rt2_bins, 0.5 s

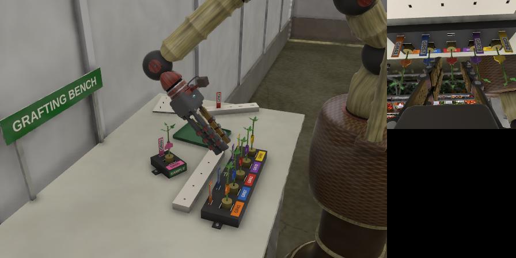R 307 469 138, -65 -20 -73, 30 -95 0, 39. Base. Camera -208 1210 669, 56 -68 -48, -77 -63 -1

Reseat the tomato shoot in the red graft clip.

0 122 125 162 153 56 125 231 128 128 128
